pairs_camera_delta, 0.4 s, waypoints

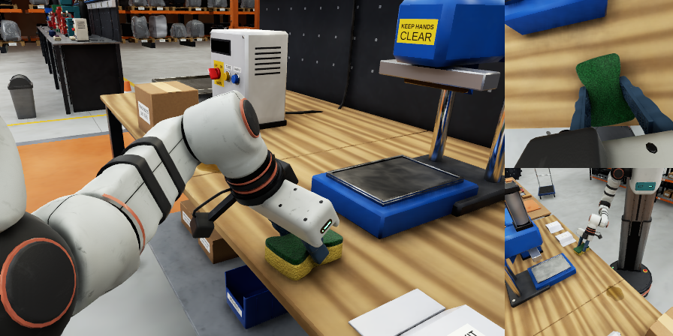R 56 96 540, 41 67 62, 61 30 -73, 47. Camera 1175, 1 -93 -37

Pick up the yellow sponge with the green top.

position x=-1 y=-16 z=-1 rotation rx=+0.0 ry=-0.9 rz=-0.3 grip=-1
